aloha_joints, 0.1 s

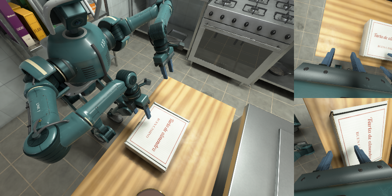R joints 100 29 -89 117 -100 90 -2, 429 -63 895, 35 0 -94, 94 -1 35, 68. L joints 124 48 -101 121 -87 84 71, 436 168 977, 42 1 -91, -2 -100 -2, 50. Torso joints 255. Base. Camera 589 -324 1458, -27 51 -82, 85 53 5
[2.162, 0.830, -1.757, 2.111, -1.513, 1.465, 1.242, 0.45, 1.752, 0.510, -1.558, 2.041, -1.741, 1.571, -0.035, 0.62, 0.255, 0.000, 0.000, 0.000]

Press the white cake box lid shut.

[2.164, 0.829, -1.756, 2.109, -1.510, 1.467, 1.242, 0.45, 1.813, 0.602, -1.523, 2.098, -1.670, 1.600, -0.073, 0.62, 0.253, 0.000, 0.000, 0.000]
